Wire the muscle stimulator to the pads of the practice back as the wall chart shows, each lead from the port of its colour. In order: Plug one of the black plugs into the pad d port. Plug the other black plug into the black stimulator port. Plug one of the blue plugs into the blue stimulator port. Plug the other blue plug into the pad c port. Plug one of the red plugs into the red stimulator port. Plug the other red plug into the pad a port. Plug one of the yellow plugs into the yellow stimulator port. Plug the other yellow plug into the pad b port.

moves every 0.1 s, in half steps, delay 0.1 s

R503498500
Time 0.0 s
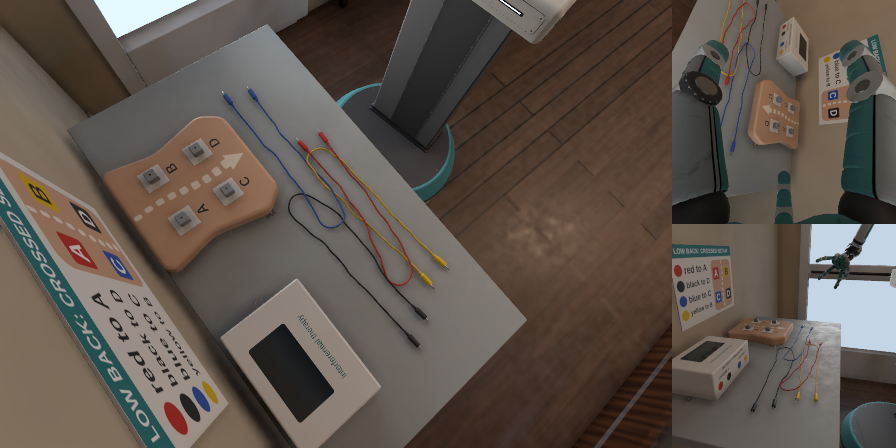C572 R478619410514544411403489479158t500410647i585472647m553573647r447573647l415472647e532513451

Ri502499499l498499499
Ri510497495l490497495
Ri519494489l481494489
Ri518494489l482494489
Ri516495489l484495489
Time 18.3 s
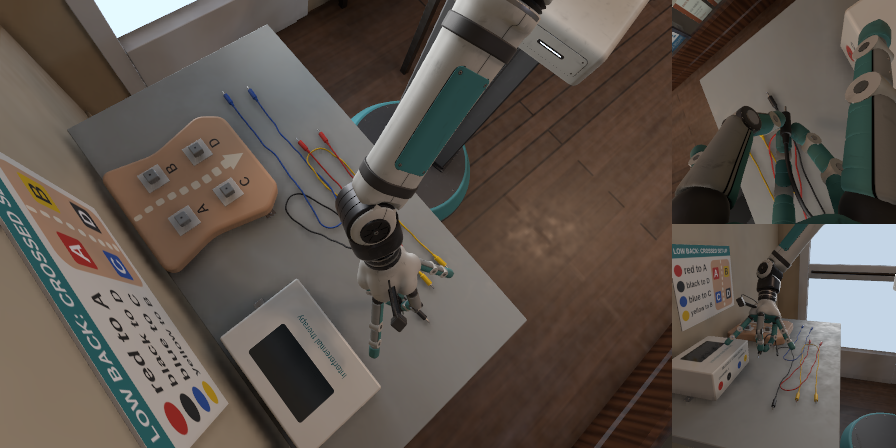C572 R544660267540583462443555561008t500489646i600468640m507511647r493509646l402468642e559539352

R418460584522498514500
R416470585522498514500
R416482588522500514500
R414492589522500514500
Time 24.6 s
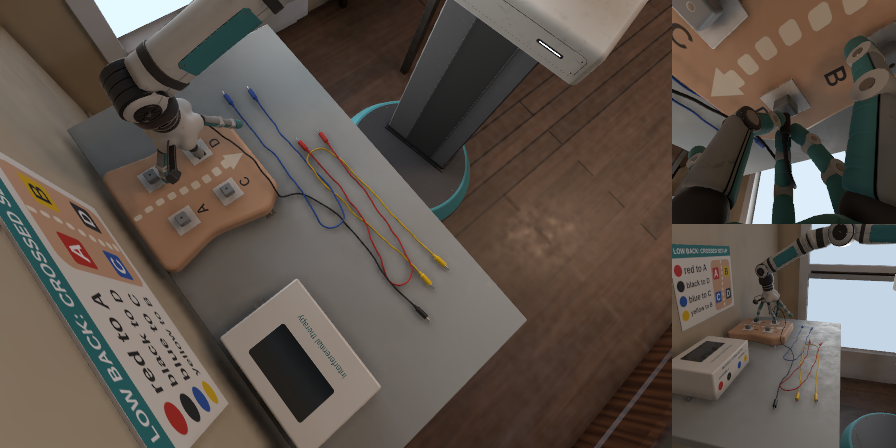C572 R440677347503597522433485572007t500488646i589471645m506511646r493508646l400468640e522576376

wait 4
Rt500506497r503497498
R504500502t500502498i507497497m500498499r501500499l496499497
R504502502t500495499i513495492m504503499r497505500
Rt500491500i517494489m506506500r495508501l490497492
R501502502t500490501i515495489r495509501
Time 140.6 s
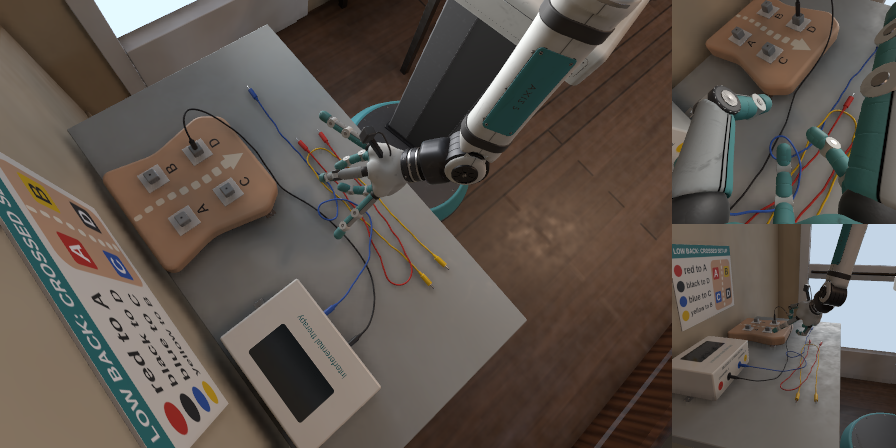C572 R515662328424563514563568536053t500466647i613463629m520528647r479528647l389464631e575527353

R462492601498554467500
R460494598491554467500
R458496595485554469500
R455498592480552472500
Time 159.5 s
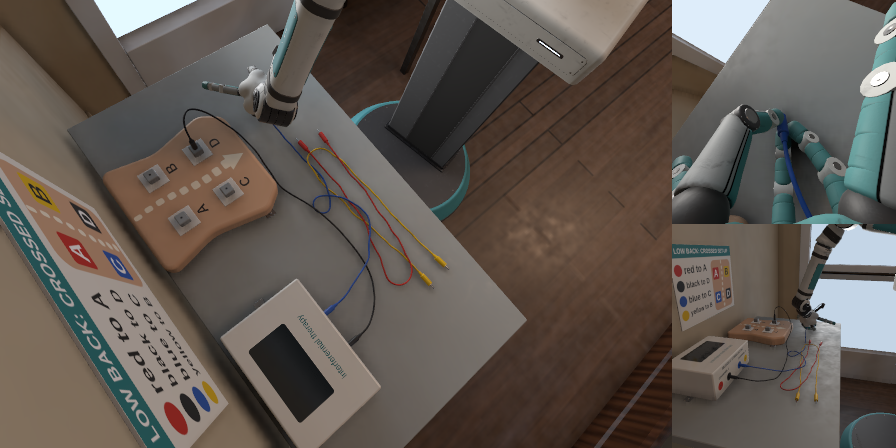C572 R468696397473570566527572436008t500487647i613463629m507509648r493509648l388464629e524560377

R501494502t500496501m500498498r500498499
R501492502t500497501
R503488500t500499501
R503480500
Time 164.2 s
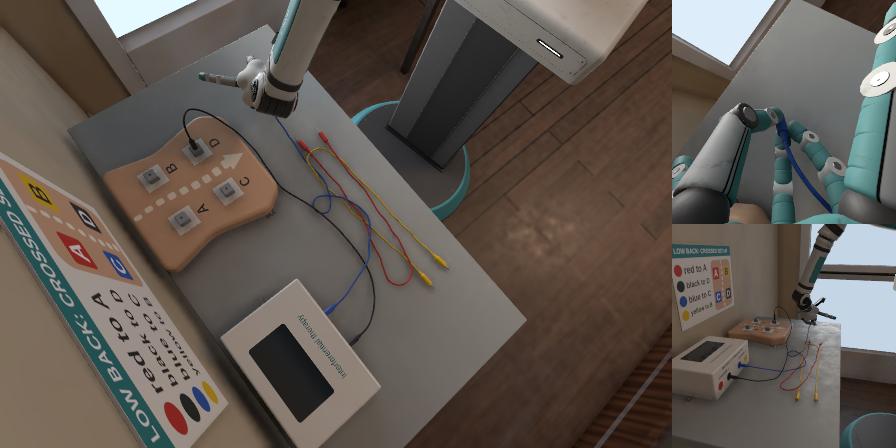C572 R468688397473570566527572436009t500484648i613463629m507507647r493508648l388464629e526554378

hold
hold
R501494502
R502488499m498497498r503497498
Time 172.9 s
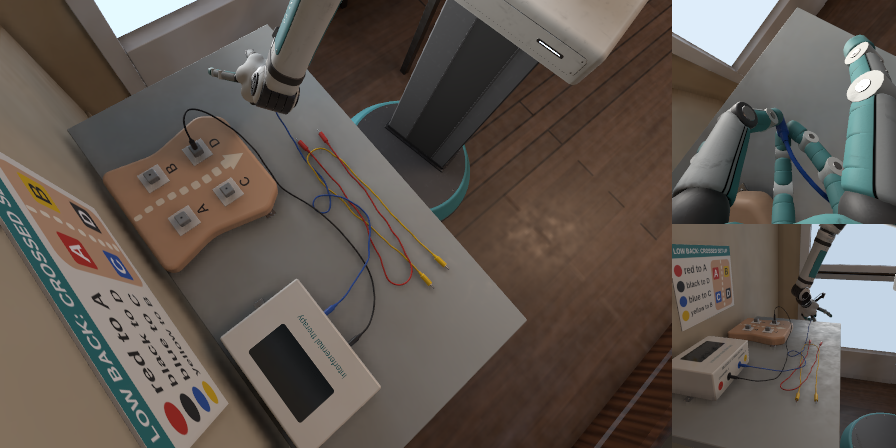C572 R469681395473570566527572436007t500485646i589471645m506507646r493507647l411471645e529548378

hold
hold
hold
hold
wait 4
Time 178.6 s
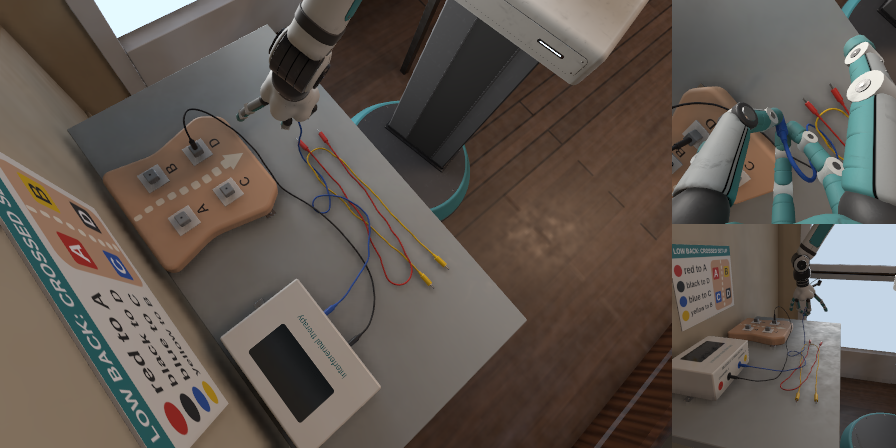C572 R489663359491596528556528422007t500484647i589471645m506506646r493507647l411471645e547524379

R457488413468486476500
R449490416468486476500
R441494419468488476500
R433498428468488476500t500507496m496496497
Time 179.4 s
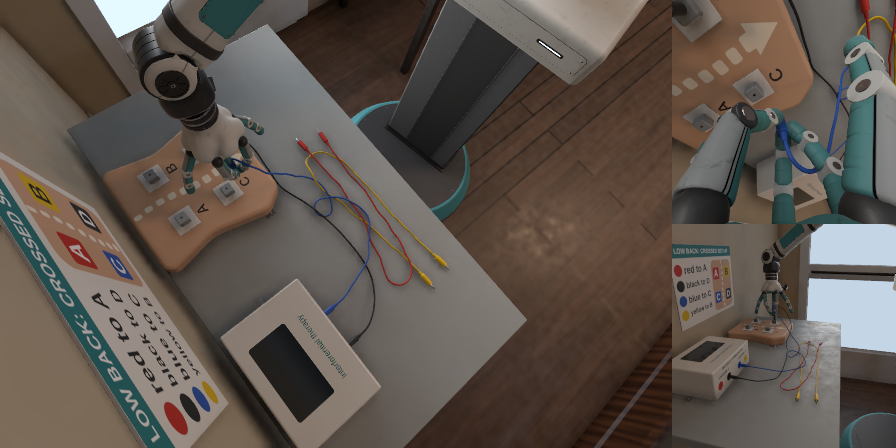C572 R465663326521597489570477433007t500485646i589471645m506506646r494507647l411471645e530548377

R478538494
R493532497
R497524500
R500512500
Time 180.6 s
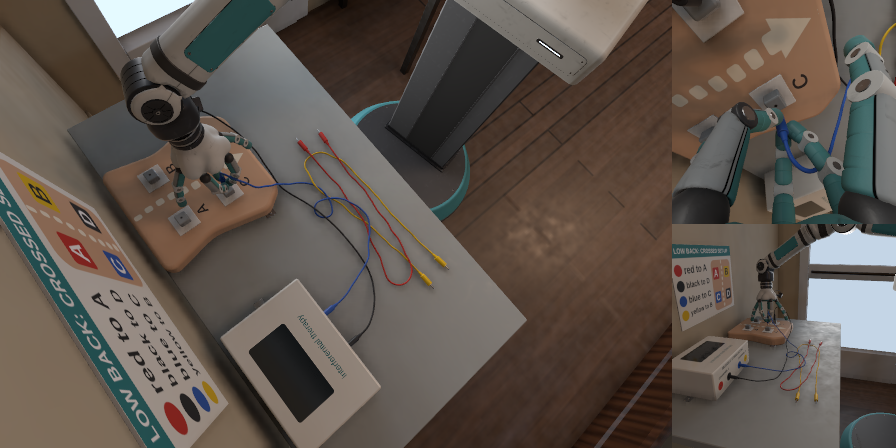C572 R459673324522597491571478433007t500485646i589471645m506506646r494507647l411471645e525564374

R501506502
R502504503
R502504503
R501504502
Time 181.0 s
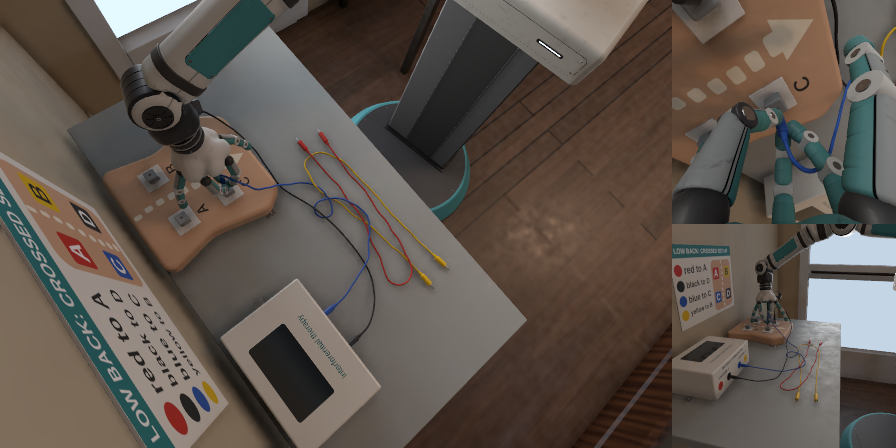C572 R459675324522597492571478433007t500485646i589471645m506506646r493507647l411471645e524566374

R503504500
R503506500
R503508500
R502510503
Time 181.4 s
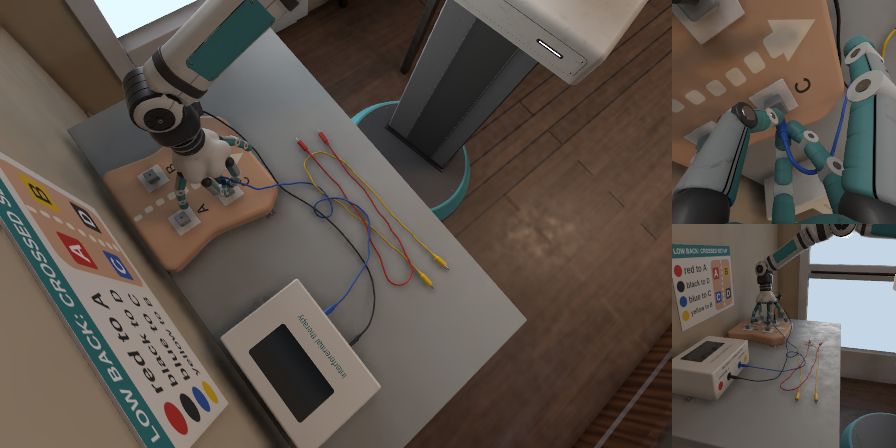C572 R459676324522597492571478433007t500485646i589471645m507506647r494507647l411471645e524567374

R502508503
R503506500
R503504500
hold
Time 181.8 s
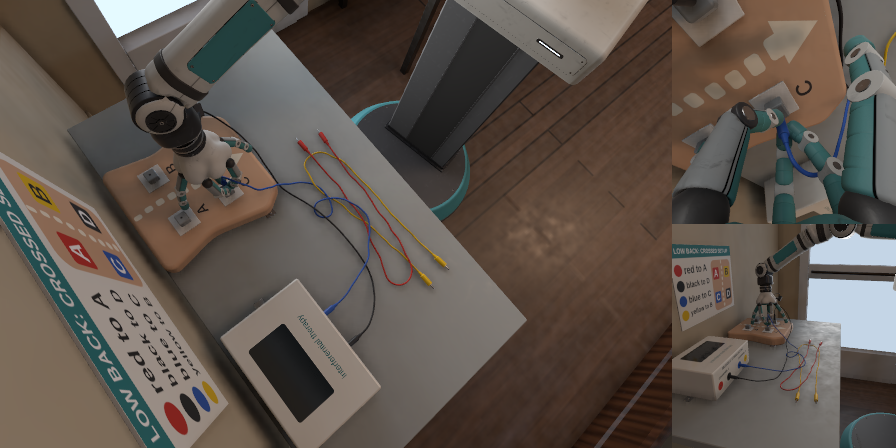C572 R459677324522597492571478433006t500486646i589471645m506507647r495508647l411471645e524568374

hold
R503498500
Rt500504498i503499498m497497497r503496497l496499498
R503498500t500500499i512496493m501503499r499501499l487496493
R503496500501500502500t500496501i516495490m504508500r495506500l479494487
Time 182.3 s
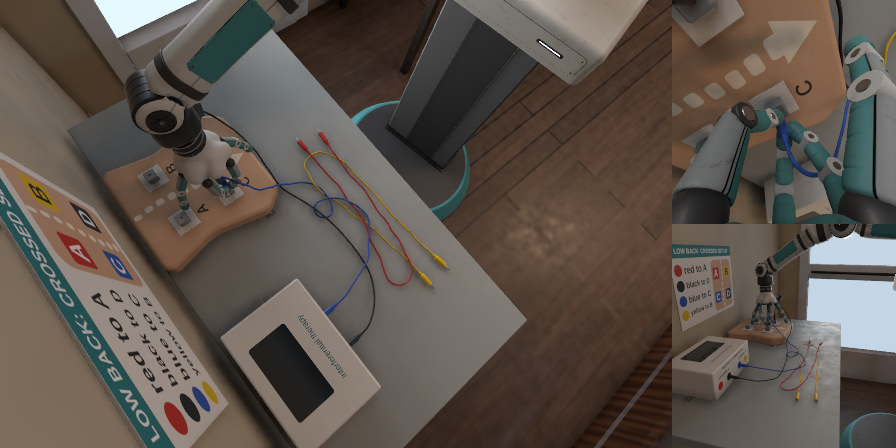C572 R459677324522597492571478433006t500486646i590471645m506507647r494508647l411471645e524568374

R503490500504500509500t500495501i519494487m505508500r494507500l484495489
R501484502506502515500t500495501i513496490m505507501r495507500l489496491
R501482502507502520500t500498500i509497493r497504500l493498494
R503482500507500520500m501502500
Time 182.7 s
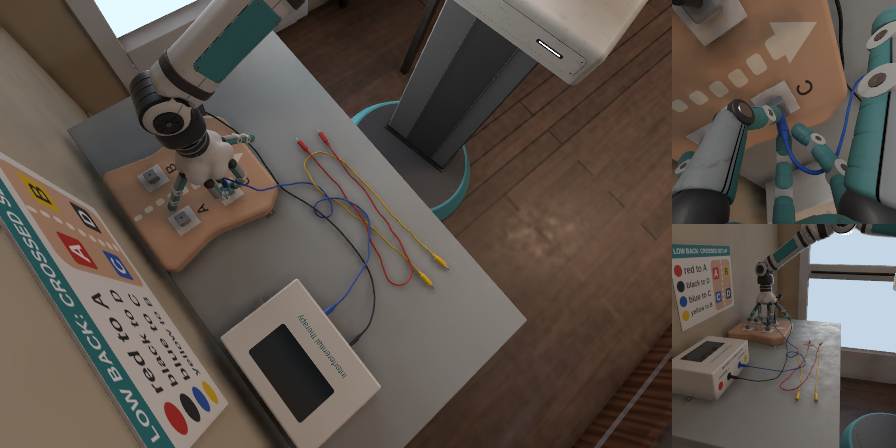C572 R459676324516599495572484432020t500481647i609465633m510514646r489514646l392465633e526563373

R502482499507500520500
R500484500507502517500
R501490502505500511500
R501494502
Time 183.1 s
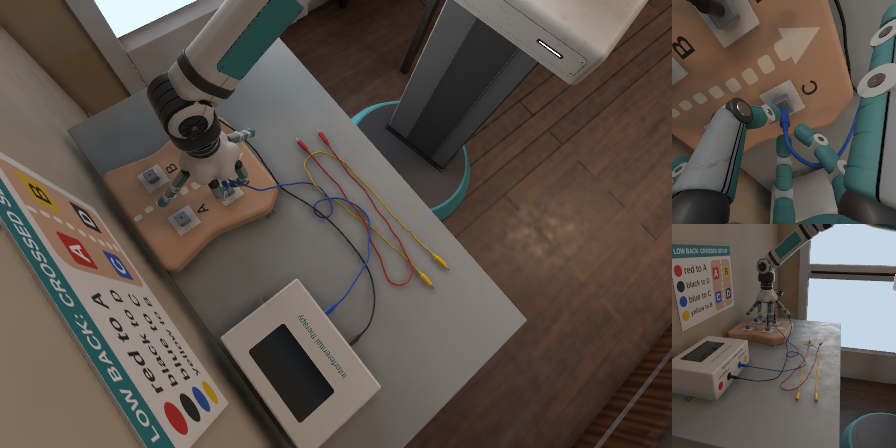C572 R459673324502600500572498431024t500480646i611464631m512516646r488516646l387464629e530555371

hold
hold
R501500502498502501500t500501500m499499500r501499500
Rt500505500m498497500r503496500
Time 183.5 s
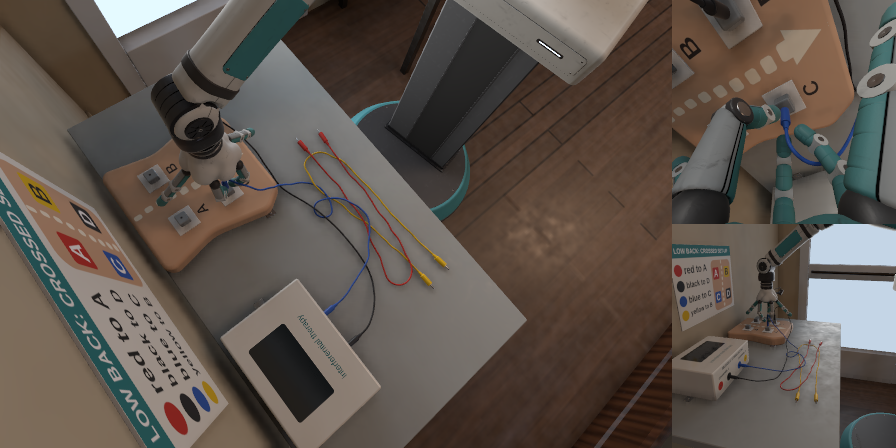C572 R459672324500600501573500431024t500480646i611464631m512516646r488516646l387464629e530554371

hold
Rt500505500m497496500r503496500
R500498503t500505500m497496500r503496500
Rm497496500r503496500
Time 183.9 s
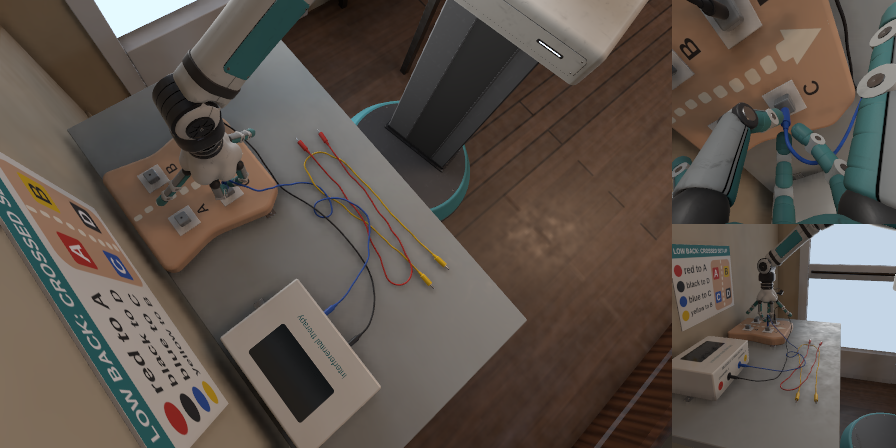C572 R459672324500600500572500431014t500486646i611464631m509513647r491512647l387464629e530553371

R501500502t500502499m499499499r501498499l501500500
Rt500505497i499500500m497496497r503496497l503500502
Rt500501500i502500498m499500500r501499500l500499500
Rt500502499i501500499m498498499r502497499l500500501
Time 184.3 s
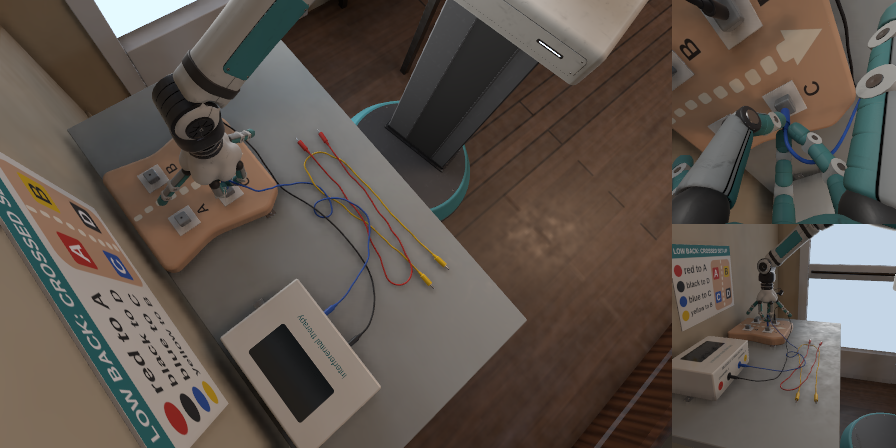C572 R459673324500600500572500431006t500490645i610464632m507509645r493509646l389464630e530554371

Rt500504498i499500501m497496498r503496498l505502504
Ri496501504
Ri494502505l508503507
Ri494502505l505502504
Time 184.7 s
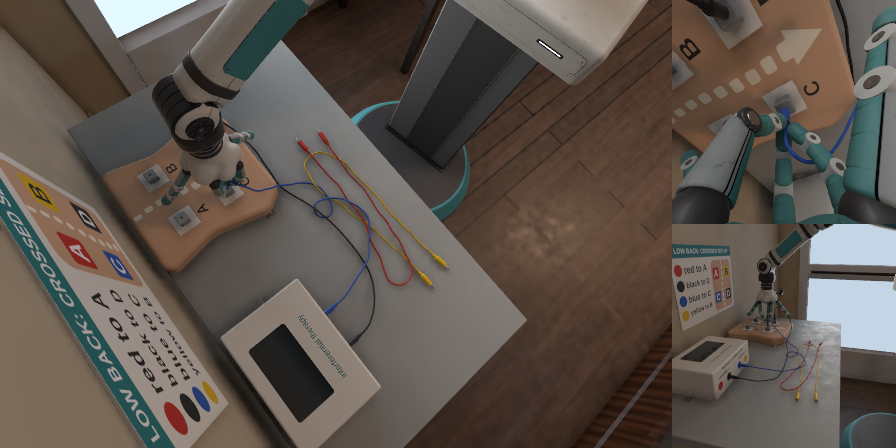C572 R459673324500600500572500431004t500491645i606465635m506509645r494508646l395466636e530554371

Ri495502504l503501502
hold
R500500503500498500500l502500501
R501502502i498500501l504501502
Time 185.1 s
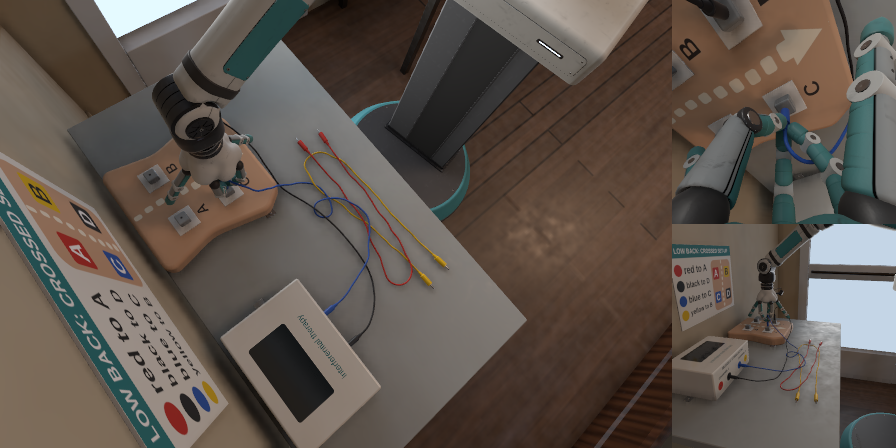C572 R459673324500600500572500431004t500491645i601467639m506509645r494508646l400468640e530554371

R502504503l504501503
R502506503l504502503
R502506503i498501501l503501502
R504508502i497501502l499500499
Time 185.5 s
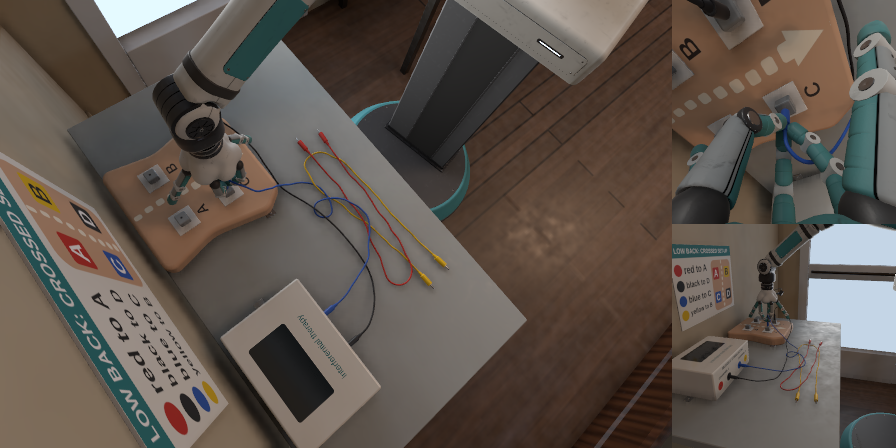C572 R459673324500600500573500431003t500491645i599467640m506508645r494507645l404469642e530554371

R505510504
R505510504i497501502l500500499
R505512504i498501501l502501501
R504514505l504501502
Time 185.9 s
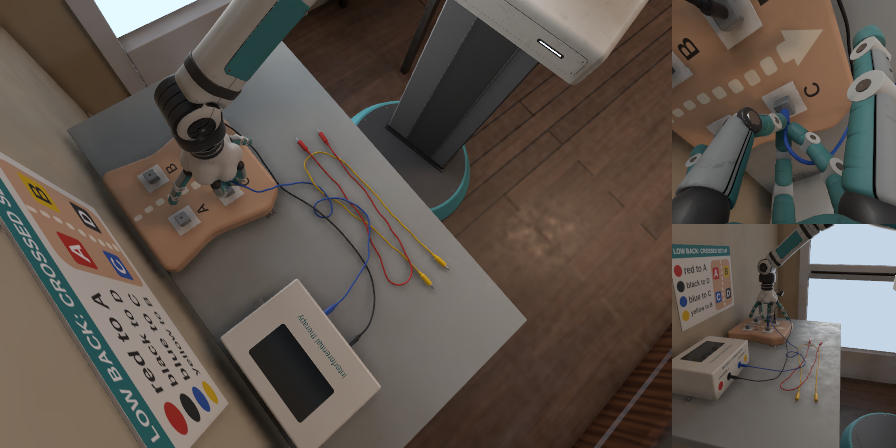C572 R459674324499600500573500431003t500491645i596469642m506508645r494507645l404469642e530554371

R504514505l505501502
R504516505i498501501l504501502
R505516504t500503499i499500500m498498499l502501501
R505518504i500500499r502499499l498500499
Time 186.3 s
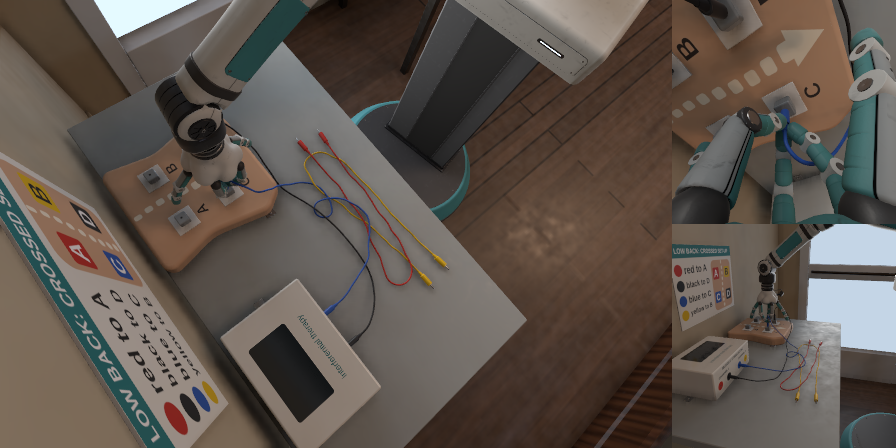C572 R459674324499600500573500431003t500491645i594469643m506508645r494507645l409470644e530555371

R502514503
R504514505
R504516505l498499499
hold
Ri501500500l498499499
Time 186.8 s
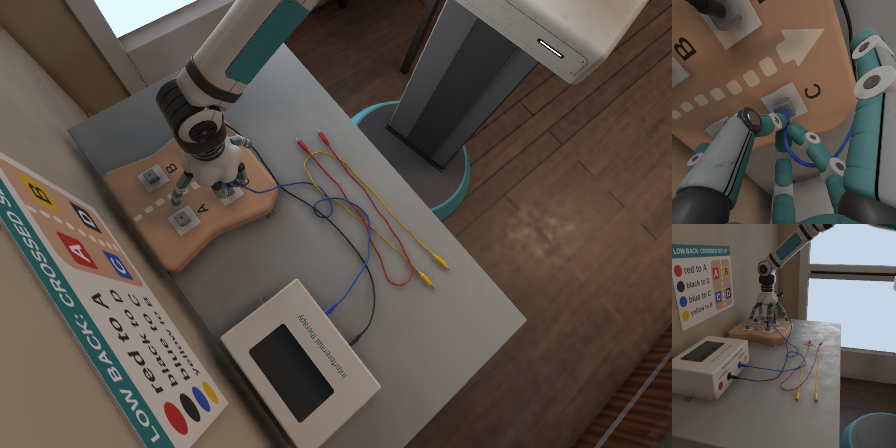C572 R459675324499600500573500431003t500491645i594469642m506508645r494507645l406470643e530555371

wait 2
R502508503t500500499i502499499m500501500r501500500l497499498
R502500503t500490501i509497494m506508502r495509502l491497494
R501498502t500483501i513496491m512516502r489516502l486495490
R501496502t500479502i512496491m513518502r487518502l486495489
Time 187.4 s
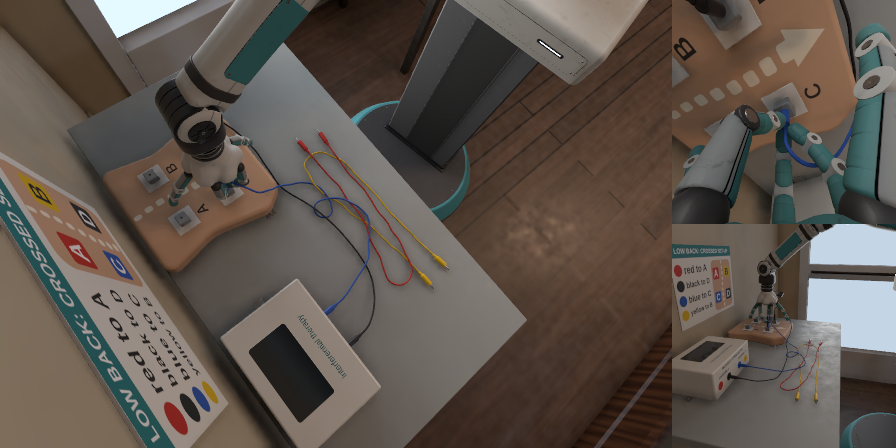C572 R459675324500600500573500431011t500486645i600468639m508511645r492510645l400468639e530555371

R501492502t500483501i510497492r489515501l490497492
R502490503l494498495
R500492503i504499496r497504500
R500492503i502499498
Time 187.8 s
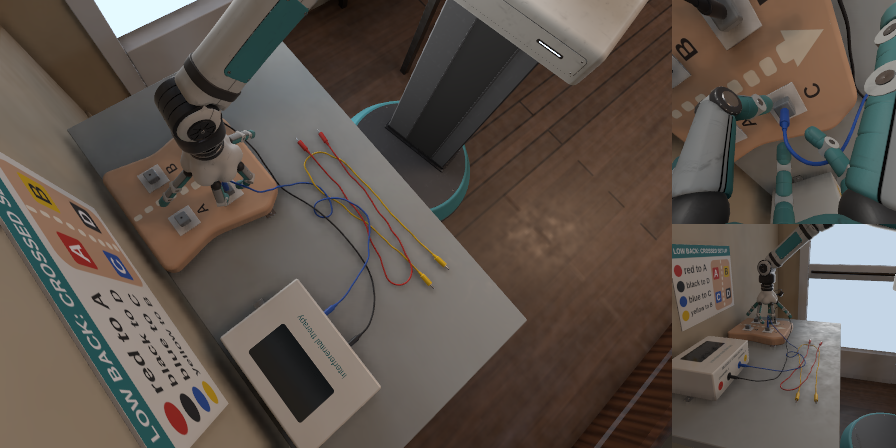C572 R459674324500600500573500431051t500467647i611464630m520527647r480527647l387463629e530555371

R500490503
R500488503
R501486504
R501484504
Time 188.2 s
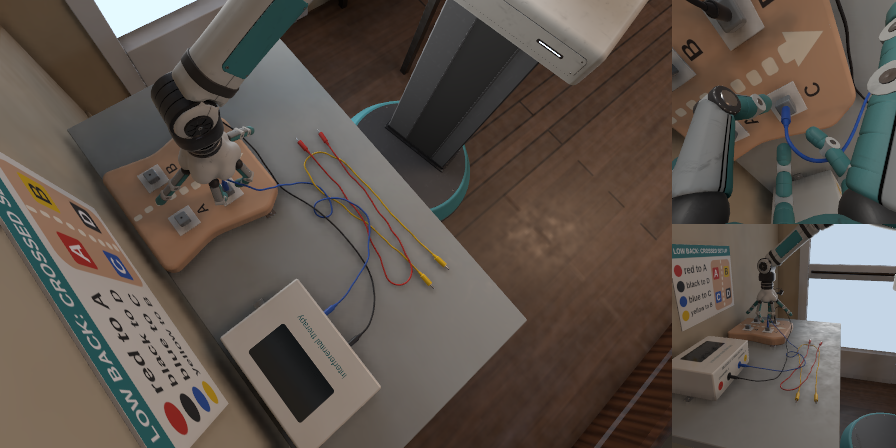C572 R458672324500600500573500431052t500466647i613463629m520527647r480528647l387463629e530554371

R498474504
R496466505
R495458506
R496452508
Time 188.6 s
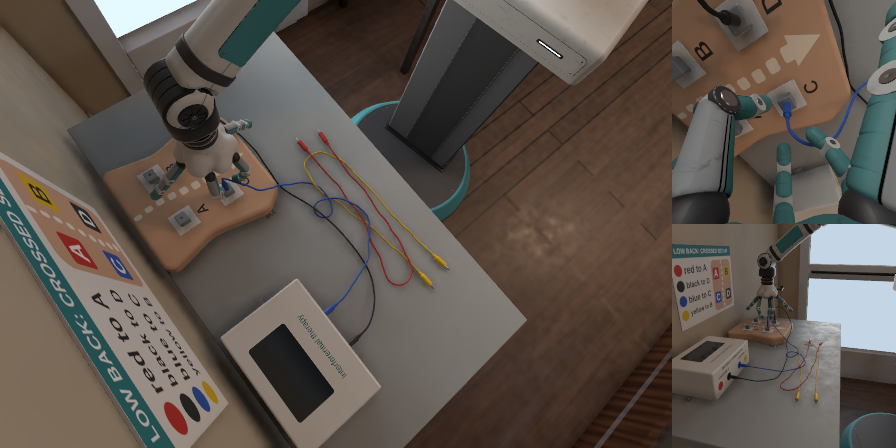C572 R458666325500600500573500431052t500466647i613463629m520527647r480528647l387463629e531550372

R495452506
R496462505
R498472504
R500480503
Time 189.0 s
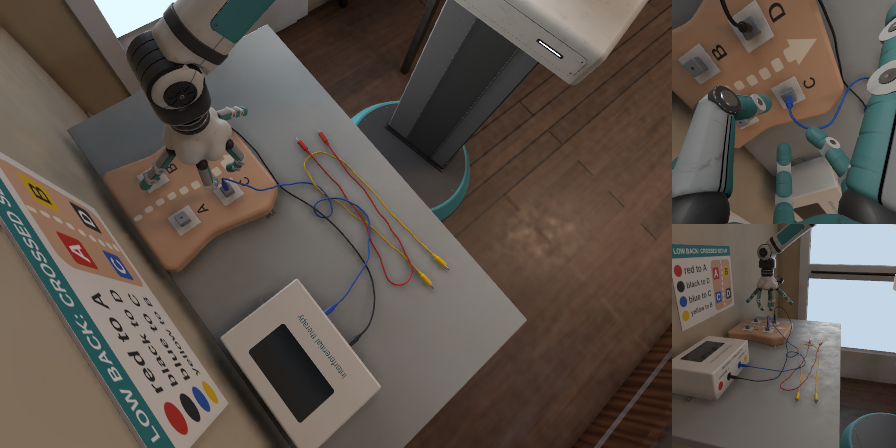C572 R456657326500600500573500431052t500466647i613463629m520527647r480528647l387463629e532546374

hold
hold
R501498502
hold
R504498505t500501500
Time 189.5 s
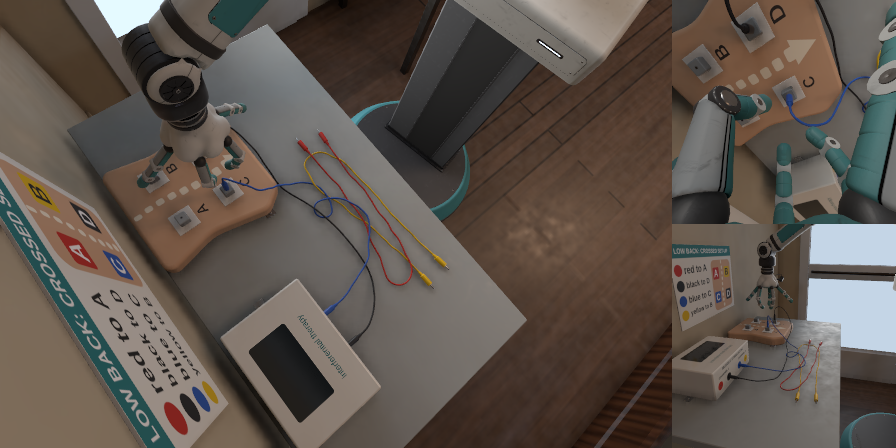C572 R456656326500600500573500431052t500466647i613463629m520527647r480528647l387463629e533545374

R515494514500502500500
R532490527
R554488544499506498500
R572488559499508498500
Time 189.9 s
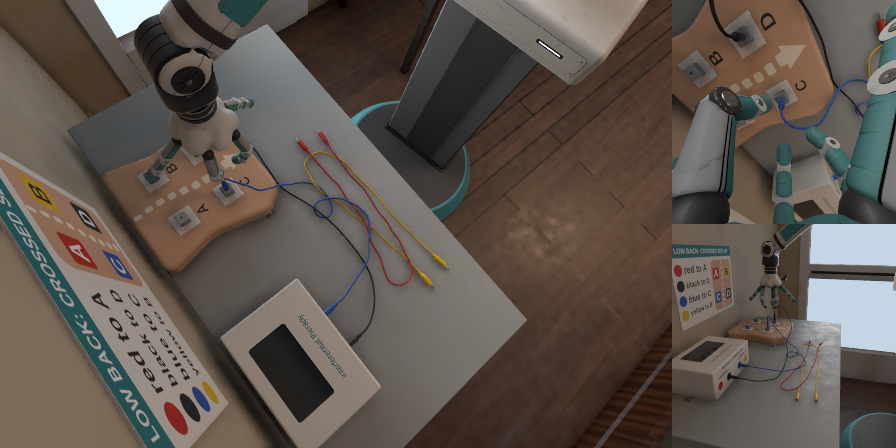C572 R461655330500600500572500430051t500467647i613463629m520527647r480528647l387463629e534540376

R589490569500508500500r500499500
R600496573500510500500
R606506574500510497500
R606518571500510497500
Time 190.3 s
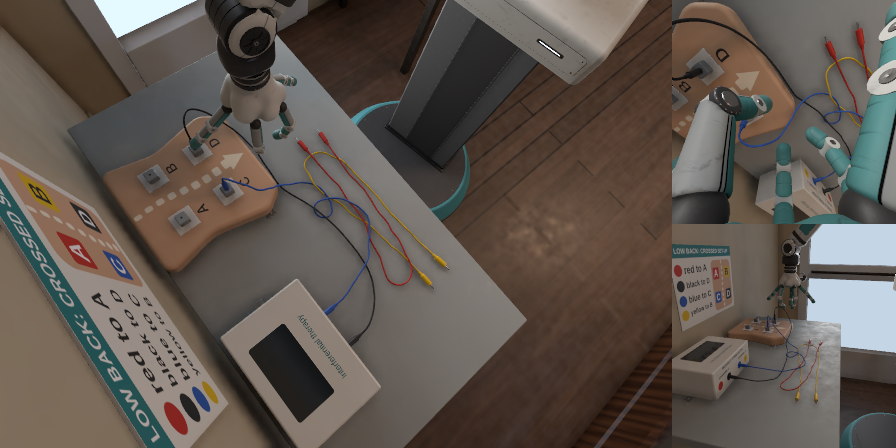C572 R480654345500600499566500425051t500467647i613463629m520527647r480527647l387463629e544524383

R604536565502510499500
R599550559502510499500
R591570550499510498500
R578584542499510498500
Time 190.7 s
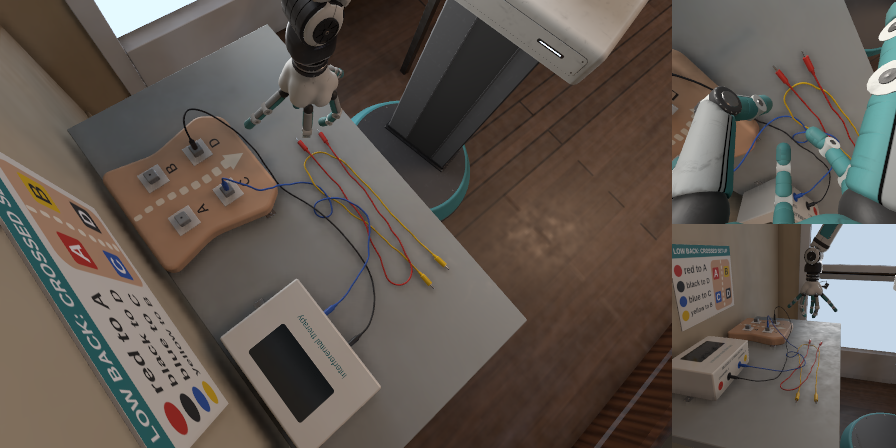C572 R503663359500600499560499420051t500467647i613463629m520527647r480527647l387463629e551515388

R555590532
R532586521500504500500
R517566513
R506544505
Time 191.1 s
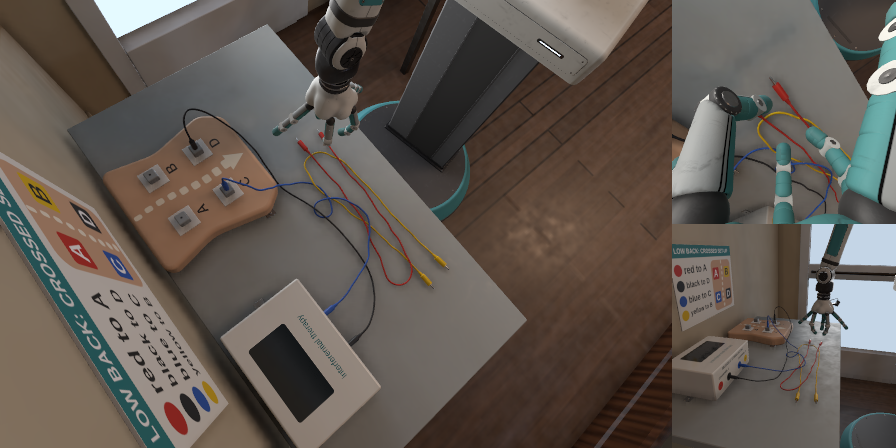C572 R513682365501600499557499418051t500467647i613463629m520527647r480527647l387463629e544523384

R502520503500500500500
R501504502
hold
hold
R501506502
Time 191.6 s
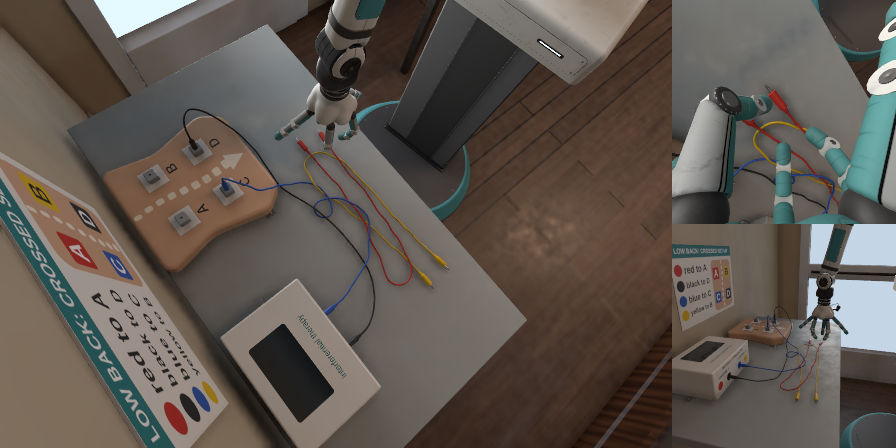C572 R513686365501600499556499417051t500467647i613463629m520527647r480527647l387463629e541527383

R500512503
R498520504500502500500
R497524502
R497524502500502500500
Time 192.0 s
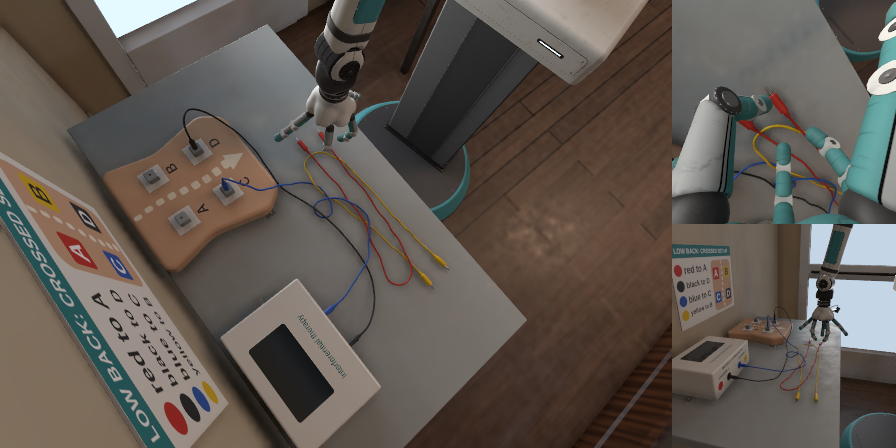C572 R513689366501600499556499417051t500467647i613463629m520527647r480527647l387463629e539529382

R498518504
R498514504500502500500
R500510503
R500506503
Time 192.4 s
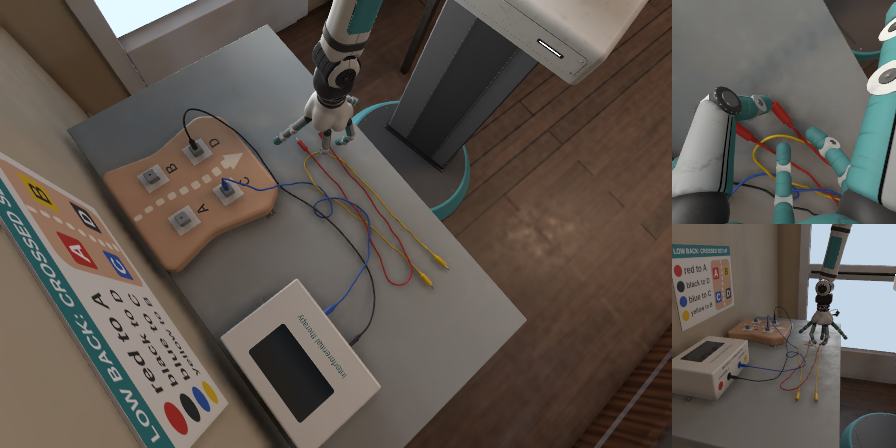C572 R512694366501600499555499416051t500467647i613463629m520527647r480527647l387463629e537533381

hold
hold
hold
Rm494492500r506493501
hold
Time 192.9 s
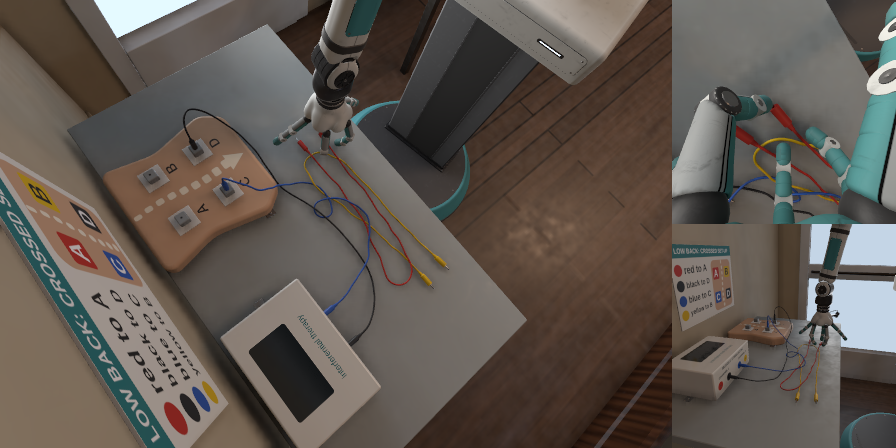C572 R512695366501600499555499416051t500467647i613463629m520527647r480527647l387463629e536534381

Rr506492500
hold
hold
Rr501499499
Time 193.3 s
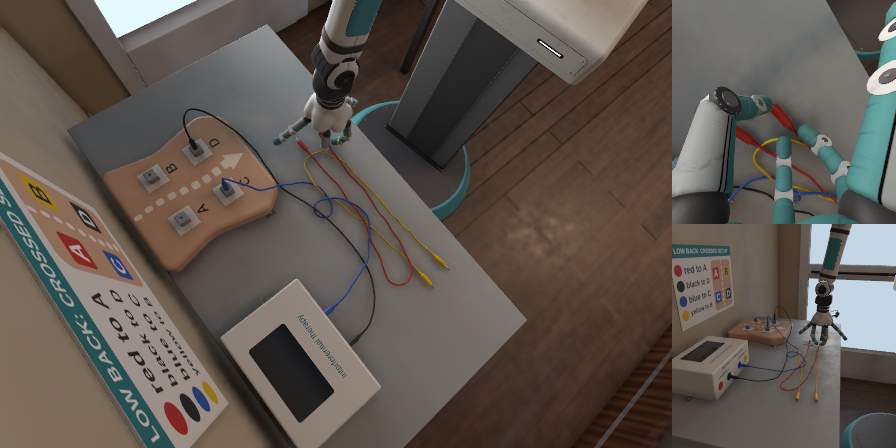C572 R512695366501600499555499416037t500467647i613463629m514519647r486518647l387463629e536534381

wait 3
R501502502
R501506502498502501500
R500508503
R500506503
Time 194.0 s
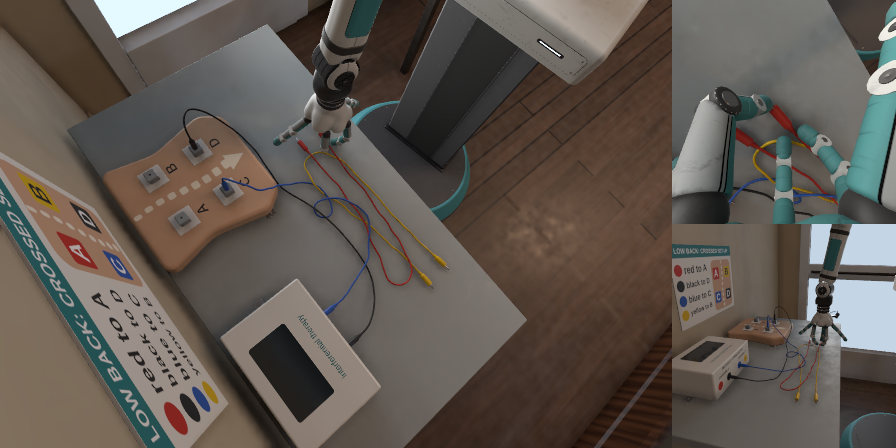C572 R512696366501600499554499416037t500467647i613463629m514519647r487518646l387463629e536535380

R501504502
R501504502
hold
hold
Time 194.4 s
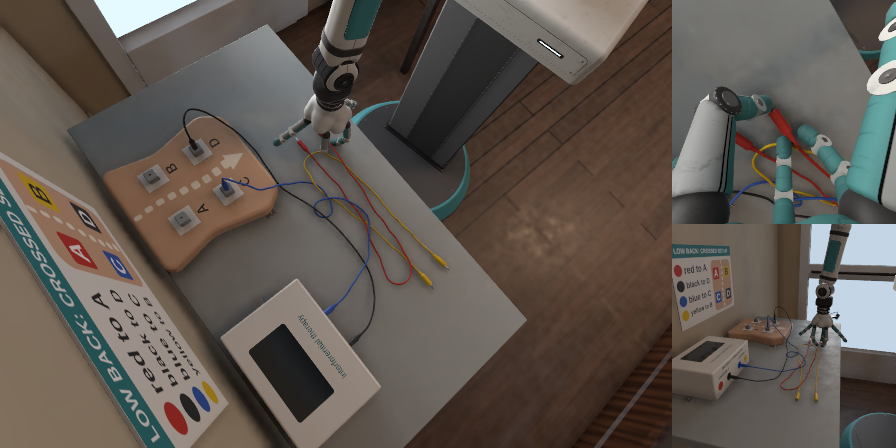C572 R512697366500600499554499416037t500467647i613463629m514519647r487518646l387463629e535536380

hold
Rm495494500r505494500
hold
Rm495494500r505494500
Rm496494500r504493500
